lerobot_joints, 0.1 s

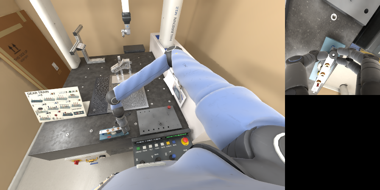R joints 82 16 -114 117 -69 -19 -8, 512 25 66, 0 0 -100, -96 -29 0, 23, tips 0 -24 159, 15 22 160, -15 21 160. Torso joints 921. Base. Camera 133 -27 872, 63 -19 -75, -28 -96 0
{"j1.pos": 82.4, "j2.pos": 16.3, "j3.pos": -114.4, "j4.pos": 117.3, "j5.pos": -69.2, "j6.pos": -18.7, "j7.pos": -8.0, "grip.pos": 15, "thumb_x.pos": 0.0, "thumb_y.pos": -23.7, "thumb_z.pos": 158.8, "index_x.pos": 15.2, "index_y.pos": 22.0, "index_z.pos": 160.0, "middle_x.pos": -15.2, "middle_y.pos": 21.2, "middle_z.pos": 159.6, "t1.pos": 920.8, "forward.pos": 0.0, "left.pos": 0.0, "turn_left.pos": 0.0}

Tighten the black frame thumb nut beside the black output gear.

{"j1.pos": 83.8, "j2.pos": 15.5, "j3.pos": -116.3, "j4.pos": 117.6, "j5.pos": -67.4, "j6.pos": -18.5, "j7.pos": -31.9, "grip.pos": 11, "thumb_x.pos": 0.0, "thumb_y.pos": -20.2, "thumb_z.pos": 158.3, "index_x.pos": 15.2, "index_y.pos": 19.5, "index_z.pos": 160.0, "middle_x.pos": -15.2, "middle_y.pos": 19.2, "middle_z.pos": 160.1, "t1.pos": 921.1, "forward.pos": 0.0, "left.pos": 0.0, "turn_left.pos": 0.0}
